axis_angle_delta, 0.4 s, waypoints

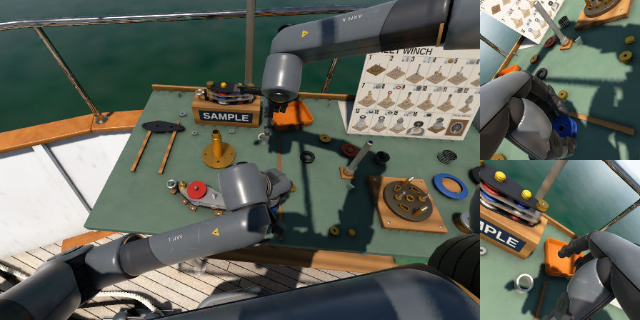R 581 -187 164, 0 0 -100, 91 -42 0, 71, tips 17 -13 122, 29 105 124, 6 44 75, -13 40 67. L 346 -137 89, 1 3 -100, -56 83 2, 30, tips 17 -22 123, 25 -68 125, 6 -69 125, -13 -41 58. Base. Head -10 54. Camera 122 -12 608, 58 -10 -81, -17 -99 0

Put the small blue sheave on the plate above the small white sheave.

right position: 0.0 0.0 0.0; thumb: 0.0 0.0 0.0; index: 0.0 0.0 0.0; middle: 0.0 0.0 0.1; ring: 0.0 0.0 0.0
left position: 4.0 9.1 2.0; rotation: 0.00 0.00 1.00 15.7; gripper: 1.5; thumb: 0.1 -1.8 -0.4; index: -0.1 0.8 -0.2; middle: 0.0 1.0 -0.3; ring: 0.0 -0.2 -0.2
base: 0.0 0.0 0.0
